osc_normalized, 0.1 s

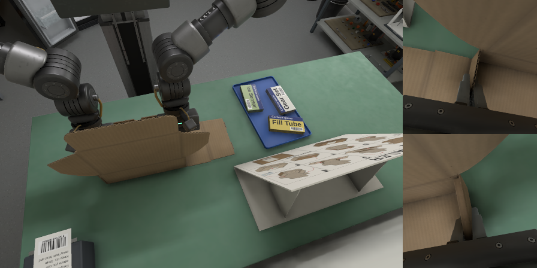R 578 -113 28, 41 -1 -91, 0 -100 2, 9. L 587 116 36, 42 -1 -91, -1 -100 1, 4. Base. Camera 872 77 629, -47 16 -87, 25 97 4

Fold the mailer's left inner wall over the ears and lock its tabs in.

[0.000, 0.000, 0.000, 0.000, 0.000, 0.000, 0.88, 0.000, 0.000, 0.000, 0.000, 0.000, 0.000, 0.39, 0.000, 0.000, 0.000]
